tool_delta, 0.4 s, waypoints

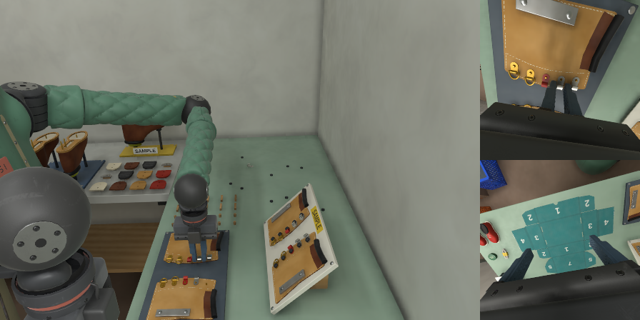R -184 384 270, 0 100 0, 1 0 100, 110. L -142 677 819, 0 100 0, 100 0 0, 15. Base. Camera 707, -2 43 90, 100 4 0

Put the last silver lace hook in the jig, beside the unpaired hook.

R500501500500500500500 L510500475500500499500 B500500500
